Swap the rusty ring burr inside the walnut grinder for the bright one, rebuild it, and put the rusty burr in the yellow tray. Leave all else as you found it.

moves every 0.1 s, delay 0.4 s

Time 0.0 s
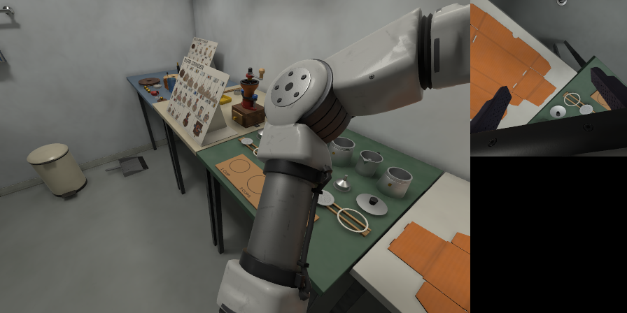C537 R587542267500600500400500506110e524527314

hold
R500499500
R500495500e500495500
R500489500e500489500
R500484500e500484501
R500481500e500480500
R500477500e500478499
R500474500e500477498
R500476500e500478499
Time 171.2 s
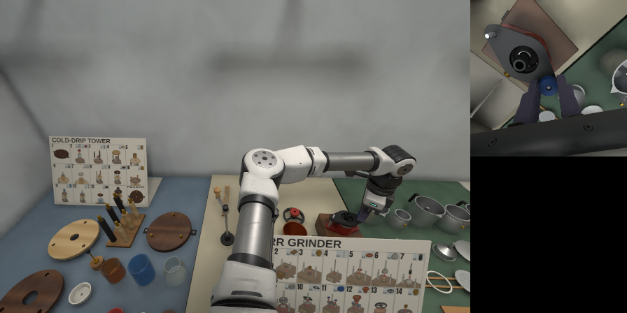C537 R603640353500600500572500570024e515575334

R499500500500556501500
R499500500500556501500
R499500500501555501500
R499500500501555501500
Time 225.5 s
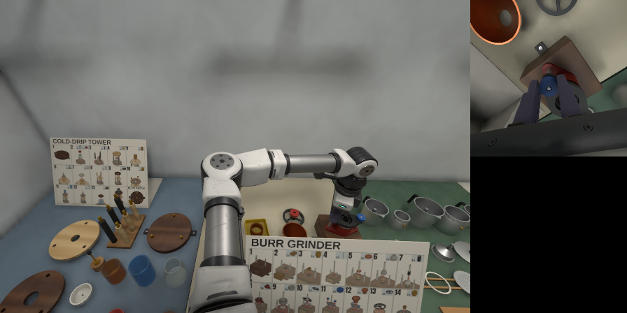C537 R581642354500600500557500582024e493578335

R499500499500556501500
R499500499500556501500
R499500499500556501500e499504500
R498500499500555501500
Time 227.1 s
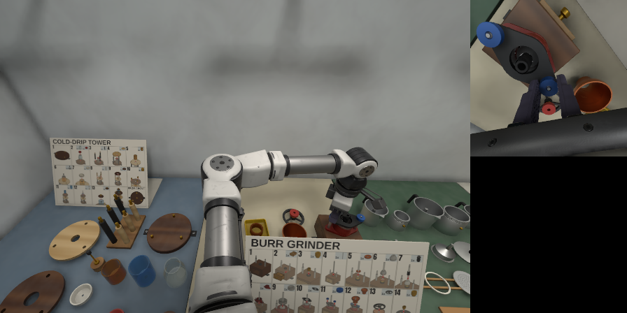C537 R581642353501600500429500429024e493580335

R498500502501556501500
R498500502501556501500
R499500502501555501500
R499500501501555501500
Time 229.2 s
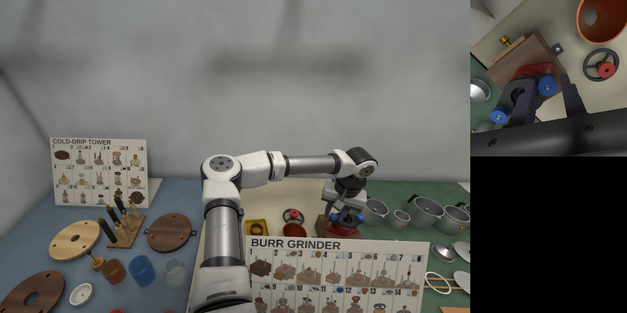C537 R581642354500600500402500521032e493579335

R500500500500444500500
R500501500500444499500
R500500500500445499500
R500500500500445499500
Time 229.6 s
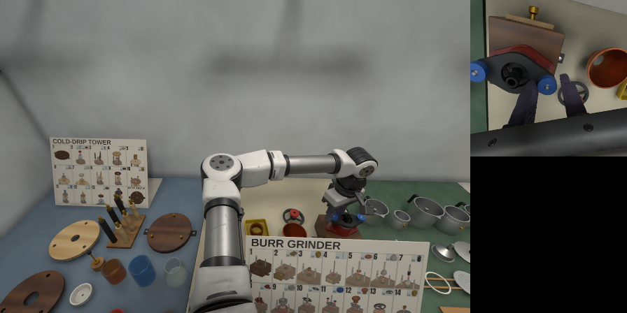C537 R581642354500600500419500442032e493579335

R500500500500444500500
R500500500500444500500
R500500500500445499500
R500500500500445499500e499502500
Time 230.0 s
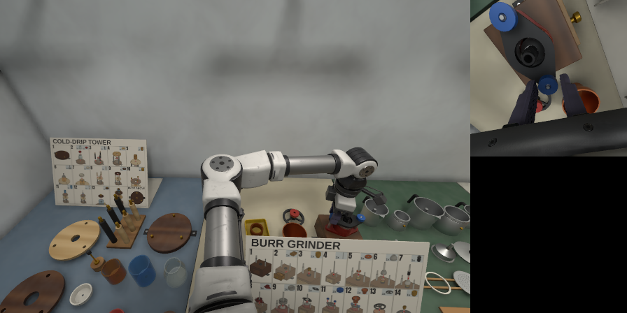C537 R581642354500600500488500401032e493579335

R500500500500445500500
R500500500500444500500
R500500500500444500500
R500500500500445499500
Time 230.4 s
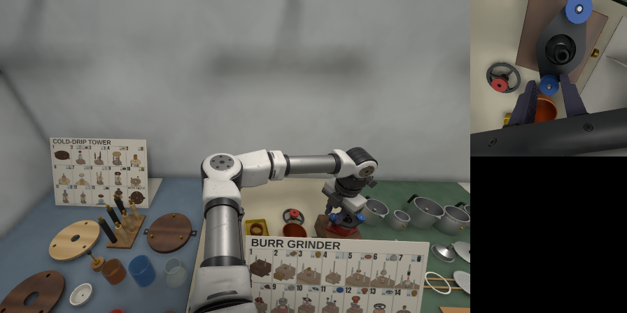C537 R580642354500600500566500425032e493579335

R500500500500445499500
R500500500500444500500e500502500
R500500500500448500500
R500500500500468500500
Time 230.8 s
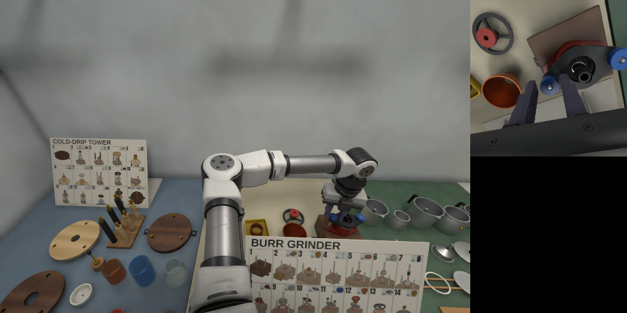C537 R581642354500600500600500498032e493578335

R500500500500489500500
hold
R500500500500500500469
hold
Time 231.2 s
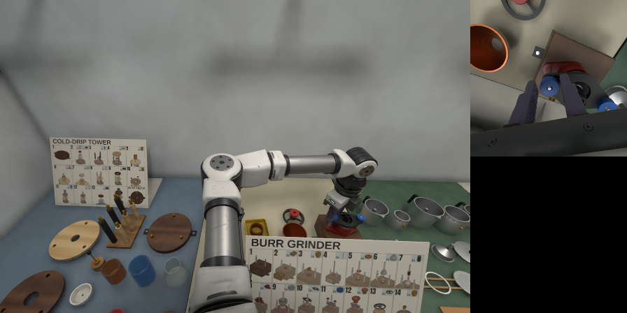C537 R580642354500600500578500562032e493578335

hold
hold
hold
hold
R500500500500504500500
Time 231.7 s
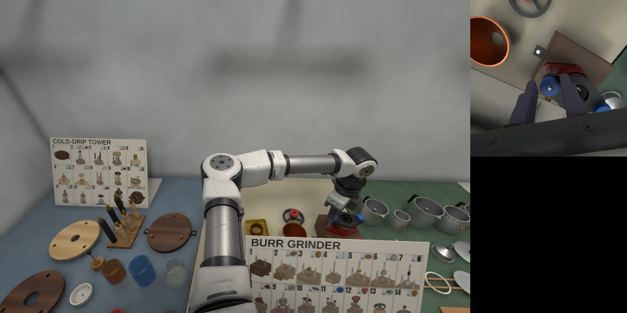C537 R581642354500600500577500564026e493578335

R500500500500523500500
R499500499500544501500
R499500499500554501500
R499500499500556501500
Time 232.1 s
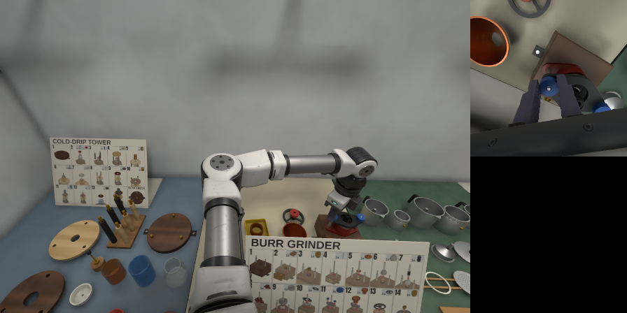C537 R581642354500600500578500562024e493578335

R499500499500556501500
R499500499500555501500
R498500499500555501500
R498500499500556501500
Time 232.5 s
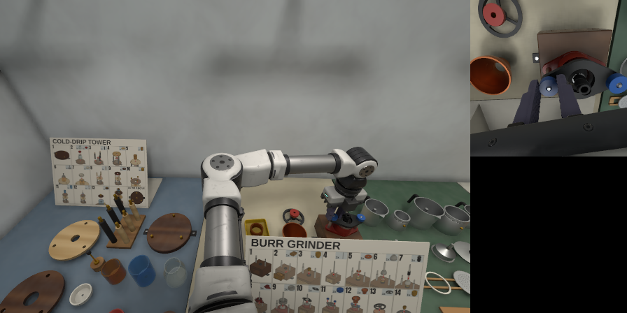C537 R581642354501600500600499494024e493578335

R498500499500556501500
R498500500501556501500e499503500
R498500500501556502500
R498500500501555502500
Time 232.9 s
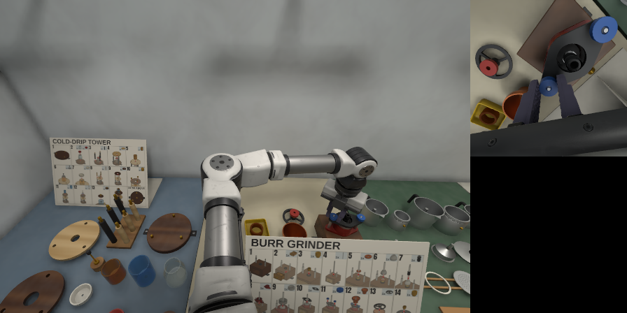C537 R581642354501600500562499422024e493578335

R498500500501555501500
R497500501500556501500
R497500501500556501500
R498500501501555501500
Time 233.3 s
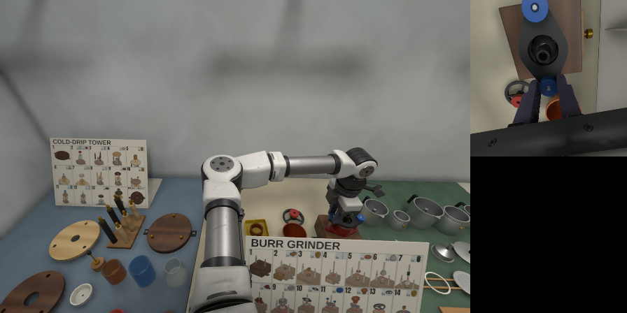C537 R581642353500600500484500401024e493579335

R498500501501555501500
R498500501501556501500e499504500
R498500501501556501500
R498500502500557501500
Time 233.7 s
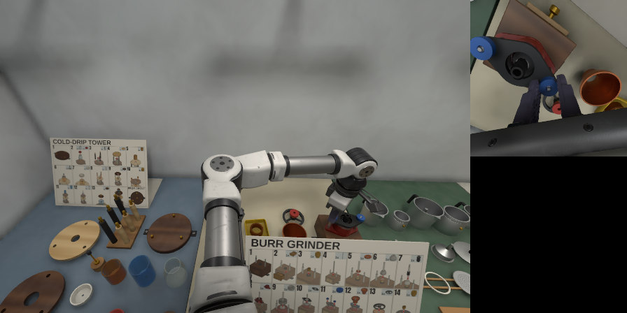C537 R581642353501600500416500445024e493579335

R499500501500557501500
R498500500501556501500
R498500500501557501500
R499500501500554501510
